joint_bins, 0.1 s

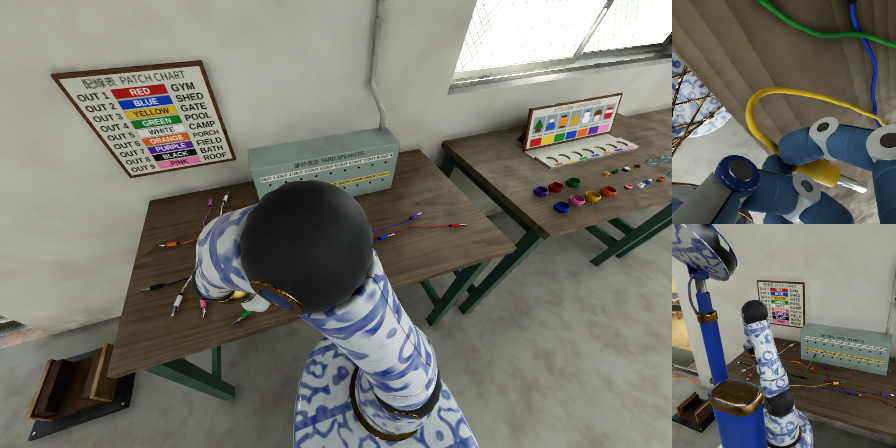R joints -64 17 -15 128 -25 44 125, 338 192 80, 22 -31 -93, 52 -76 38, 14, tips 0 28 100, 9 0 130, -8 0 130. Torso joints 483. Base. Camera 15 129 705, 63 -19 -75, -29 -96 0

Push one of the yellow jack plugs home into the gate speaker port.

133 131 132 123 125 122 109 0 128 128 128 128 128 128 128 128 128 128 128 128 128
